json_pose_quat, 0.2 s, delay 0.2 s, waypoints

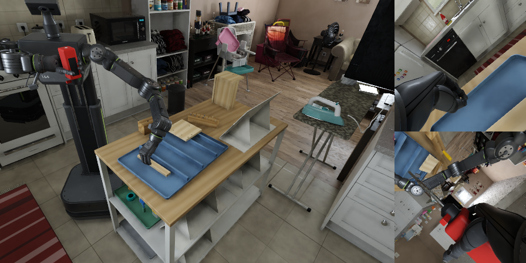R 499 241 1330, 45 89 -2, -89 45 -9, 31, tips 13 -2 106, 22 45 100, 4 38 100, -12 40 99, -24 48 90. L 513 454 888, 1 0 -100, -68 74 0, 0, tips 12 -36 104, 19 -43 105, 3 -41 105, -10 -42 102, -23 -44 92. Base. Camera 1345 529 1646, -81 16 -57, 14 99 7
{"right": {"position": [0.499, 0.241, 1.330], "rotation": [0.613, -0.403, 0.589, 0.339], "gripper": 0.031, "thumb": [0.013, -0.002, 0.106], "index": [0.022, 0.045, 0.100], "middle": [0.004, 0.038, 0.100], "ring": [-0.012, 0.040, 0.099], "little": [-0.024, 0.048, 0.090]}, "left": {"position": [0.513, 0.454, 0.888], "rotation": [0.003, -0.363, 0.932, -0.001], "gripper": 0.000, "thumb": [0.012, -0.036, 0.104], "index": [0.019, -0.043, 0.105], "middle": [0.003, -0.041, 0.105], "ring": [-0.010, -0.042, 0.102], "little": [-0.023, -0.044, 0.092]}, "base": [0.000, 0.000, 0.000]}

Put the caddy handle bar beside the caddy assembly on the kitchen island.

{"right": {"rotation": [0.614, -0.401, 0.591, 0.335], "gripper": 0.015, "thumb": [0.010, 0.023, 0.108], "index": [0.016, 0.032, 0.093], "middle": [0.005, 0.031, 0.095], "ring": [-0.009, 0.032, 0.093], "little": [-0.020, 0.042, 0.087]}, "left": {"position": [0.498, 0.456, 0.888], "rotation": [-0.001, -0.367, 0.930, -0.001], "gripper": 0.037, "thumb": [0.012, -0.005, 0.106], "index": [0.020, -0.073, 0.108], "middle": [0.001, -0.075, 0.107], "ring": [-0.011, -0.075, 0.103], "little": [-0.026, -0.070, 0.093]}, "base": [0.000, 0.000, 0.001]}
